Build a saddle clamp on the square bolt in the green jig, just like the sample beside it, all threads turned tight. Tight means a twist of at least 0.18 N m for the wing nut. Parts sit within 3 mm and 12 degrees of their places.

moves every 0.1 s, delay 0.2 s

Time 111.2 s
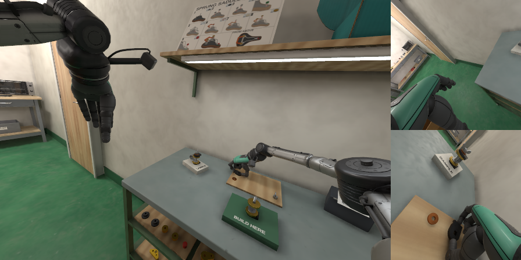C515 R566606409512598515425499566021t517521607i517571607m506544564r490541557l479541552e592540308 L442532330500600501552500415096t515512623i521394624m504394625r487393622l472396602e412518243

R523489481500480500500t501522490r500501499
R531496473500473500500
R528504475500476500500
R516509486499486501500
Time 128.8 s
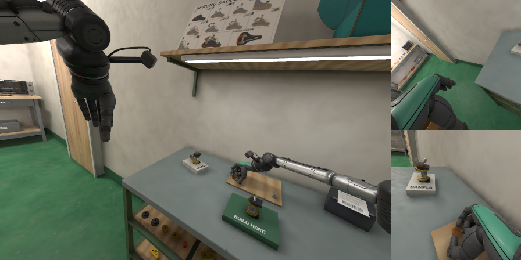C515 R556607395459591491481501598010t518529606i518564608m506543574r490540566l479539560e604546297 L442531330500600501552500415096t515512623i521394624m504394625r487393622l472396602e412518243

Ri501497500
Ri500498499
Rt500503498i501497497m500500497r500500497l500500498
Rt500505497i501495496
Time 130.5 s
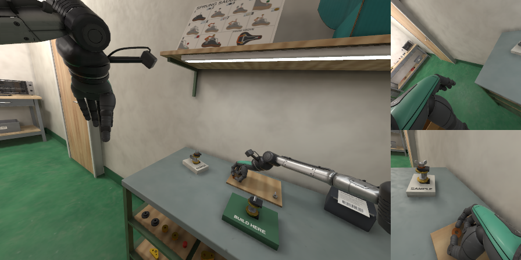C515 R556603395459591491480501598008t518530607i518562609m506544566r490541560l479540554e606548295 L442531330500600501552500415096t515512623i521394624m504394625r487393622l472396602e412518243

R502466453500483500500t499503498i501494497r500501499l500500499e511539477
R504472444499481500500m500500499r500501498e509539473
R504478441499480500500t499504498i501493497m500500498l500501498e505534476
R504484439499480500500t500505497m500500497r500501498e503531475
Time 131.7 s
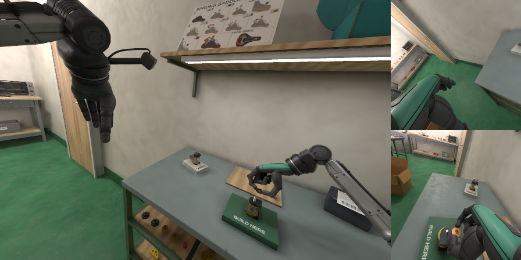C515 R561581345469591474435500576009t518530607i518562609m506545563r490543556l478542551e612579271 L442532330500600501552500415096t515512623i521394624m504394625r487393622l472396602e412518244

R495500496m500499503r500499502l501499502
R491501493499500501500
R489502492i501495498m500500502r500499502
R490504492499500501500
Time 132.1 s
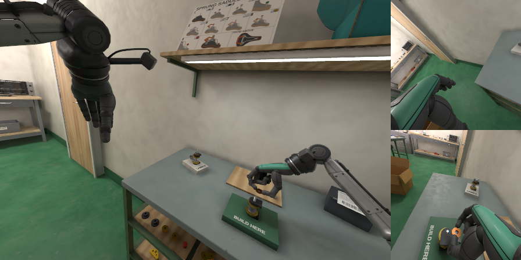C515 R559581344469591473434500575008t518530607i518562608m506544565r490542558l478541552e612580270 L442532330500600501552500415096t515512623i521394624m504394625r487393622l472396602e412518244

R495505495
R499505498
R500505500
R500506500
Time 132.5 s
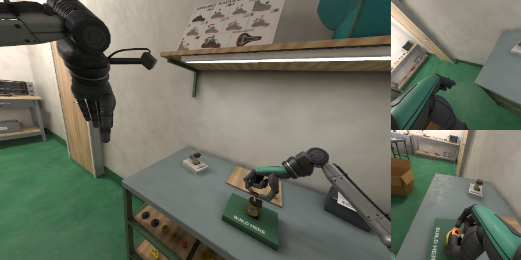C515 R556583341468590472434500576009t518530607i518562609m506545566r490541559l478541553e611581269 L442532330500600501552500415096t515512623i521394624m504394625r487393622l472396602e412518244

hold
R500501500
hold
hold
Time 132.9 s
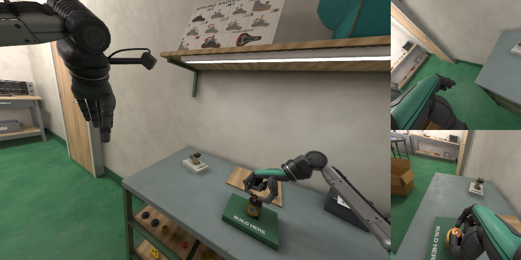C515 R556585341468590472435500576009t518530607i518562609m506545566r490541559l478541553e611582268 L442532330500600501552500415096t515512623i521394624m504394625r487393622l472396602e412518244

R500505500501500500500
R500510500t500501499i501496498
R500508499501500500500i500499500
Rt500499500i500501500
Rt500498500i500502500
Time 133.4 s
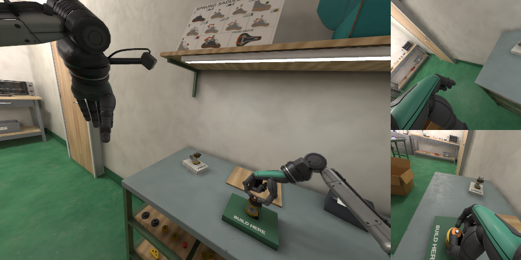C515 R556588341468591473435499576009t518530607i518562609m506545566r490541559l478541553e611583266 L442532330500600501552500415096t515512623i521394624m504394625r487393622l472396602e412518244

Rt500497500i500503500
Rt499495500i499506499m500500502r500500502l500500501
Ri499506499m500499505r500498503l500500503
Rm500499505r500498503
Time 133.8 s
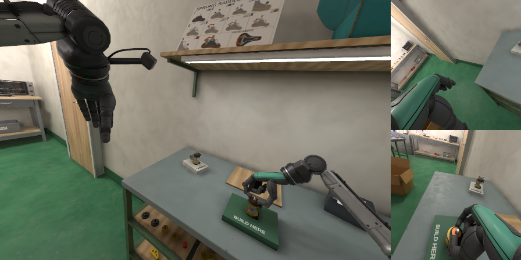C515 R556588341468591473435499576012t518528607i518565609m506545566r490541559l478541553e611584266 L442532330500600501552500415096t515512623i521394624m504394625r487393622l472396602e412518244

Rm500499505r500498503l500500503
Rm500500503r500500502
Rm500500502r500500502l500500502
Rm500500501r500500502
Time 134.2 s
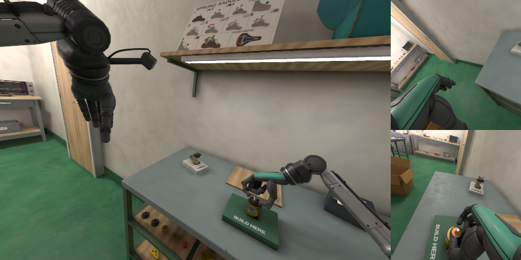C515 R556588341468591473435499576017t517524607i517570608m506543572r490539563l478541557e611584266 L442532330500600501552500415096t515512623i521394624m504394625r487393622l472396602e412518244

Rm500500501r500500502
Rl501499501
Rr500501501
R501497500t500502500i500498500l501499501
R504484502501498499500t500503499i500498499r500501500
R510472507503496496500t500501500i500498500
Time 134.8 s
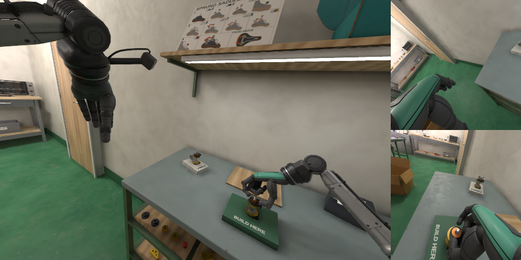C515 R556588341468591473435499576017t517525607i517570608m506543574r490540566l479540559e611583266 L442532330500600501552500415096t515512623i521394624m504394625r487393622l472396602e412518244

R527481518508492491500t500501500
R543497529514488486500t500499500e504481515
R550510534517485484500e504483510
R551517534520484483500
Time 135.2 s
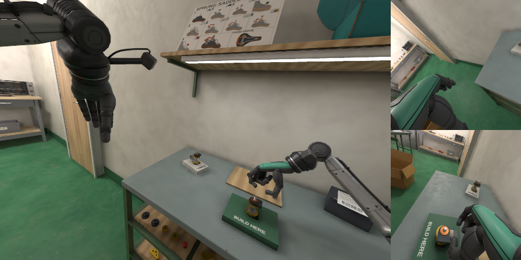C515 R565581347478595479428499569015t517526606i517568607m506543574r490540566l479539559e612579272 L442532330500600501552500415096t515512623i521394624m504394625r487393622l472396602e412518244

R550523532521483484500
R546527530520484486500
R536531524515489490500
R525532516510494494500
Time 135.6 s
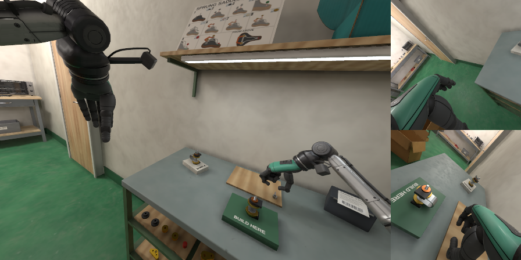C515 R589590364504599509412499548015t517525606i517568608m506543574r490540566l479539559e612574275 L442532330500600501552500415096t515512623i521394624m504394625r487393622l472396602e412518244

R514521508505497497500
hold
R500500500
hold
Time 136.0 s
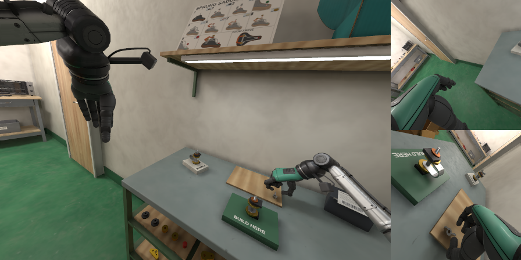C515 R596599369508598518409500542015t517525606i517568608m506543574r490540566l479539559e612576275 L442532330500600501552500415096t515512623i521394624m504394625r487393622l472396602e412518243

R499502500
R499510500501501500500
R498517500501502501500
R499515500
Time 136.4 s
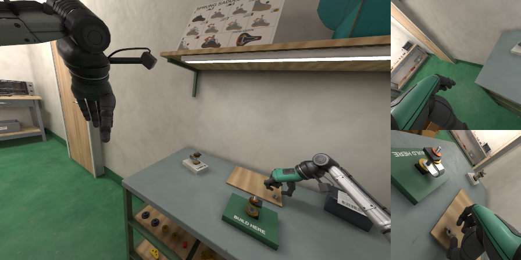C515 R596601369508598519410499543015t517525606i517568608m506543574r490540566l479539559e612577274 L442532330500600501552500415096t515512623i521394624m504394625r487393622l472396602e412518243

R499509500
R500506500
R500504500
R500502500
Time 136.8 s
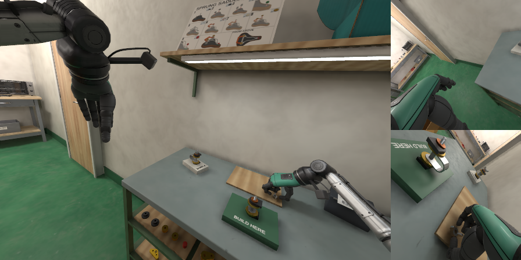C515 R595606369508598519410499544015t517525606i517568608m506543574r490540566l479539559e611579273 L442532330500600501552500415096t515512623i521394624m504394625r487393622l472396602e412518243

hold
hold
Rt500505500i500495500
hold
hold
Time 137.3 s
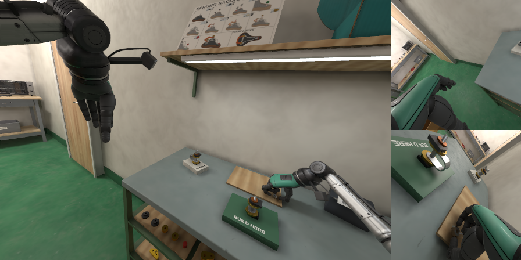C515 R595606369508598519410498544014t517526606i517567608m506543574r490540566l479539559e611579273 L442532330500600501552500415096t515512623i521394624m504394625r487393622l472396602e412518244

Ri500495500
Rt500502500i500495500
hold
Rt501502499i501497499
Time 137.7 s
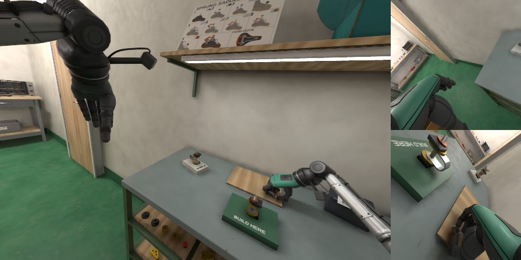C515 R595606369508598519410498544007t517530606i518561608m506543574r490540566l479539559e611579273 L442532330500600501552500415096t515512623i521394624m504394625r487393622l472396602e412518244

Rt501510495i502490494m500500497r500500498l500500498
Rt502518490i503484489r500500497
Ri503484490m500500497l501500497
Rt501515493i502485492m500500497r500500497
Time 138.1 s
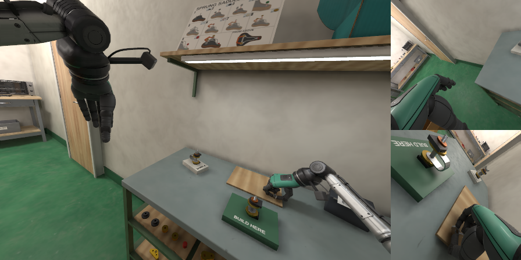C515 R595606369508598519410498544005t518532606i519560607m506543572r490540564l479540558e611579273 L442532330500600501552500415096t515512623i521394624m504394625r487393622l472396602e412518243

Rt502515493m500500497r500500497l501501498
Rt503515492m500500497l500500498
Rt505517490i499483490m500500497r500500497l500500498
Rt506518490i499483489m500500497l500500498
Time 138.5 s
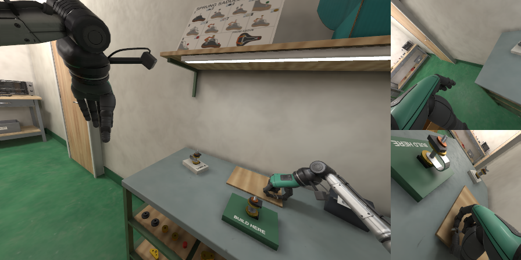C515 R595606369508598519410498544003t515533606i523559608m506544568r490540561l479540555e611579273 L442532330500600501552500415096t515512623i521394624m504394625r487393622l472396602e412518244

Rt506520488i500481487m500500497r500501497l500501498
R500499500m500500497l500501498
R500497500m500501498l500501498e502496500
R500494500m500501498r500501499
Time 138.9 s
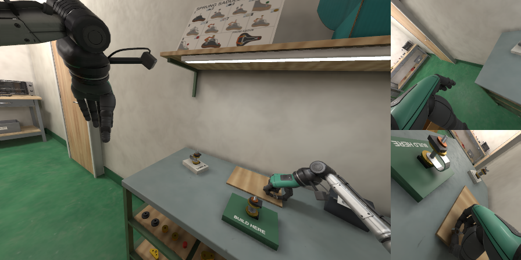C515 R595606369508598519410499544004t517533607i518559608m507544565r490541558l479541553e611579273 L442532330500600501552500415096t515512623i521394624m504394625r487393622l472396602e412518244

R498486499500498500500
R495476497500496500500
R485468492500491500500r499501499l500501499
R471464485500487500500
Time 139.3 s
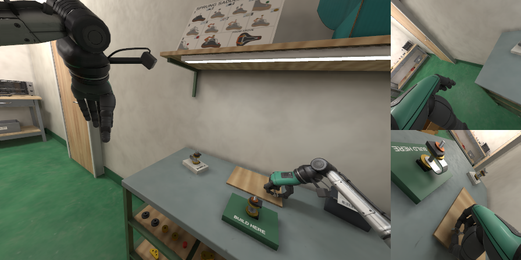C515 R594600369507598519409499541005t517532607i518559608m507545563r490541557l478541551e612577274 L442532330500600501552500415096t515512623i521394624m504394625r487393622l472396602e412518243

R461466479500484500500
R455471476500482500500e501494503
R452478474500482500500e501494503
R450484473499483500500
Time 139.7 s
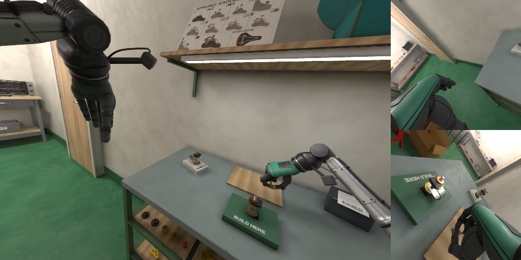C515 R579586361503598521402499520005t517532607i518559608m507545563r490542556l478542551e612575276 L442532330500600501552500415096t515512623i521394624m504394625r487393622l472396602e412518244

R453489474499486500500
R460493478499491501500
R473497485499495501500
R487499493
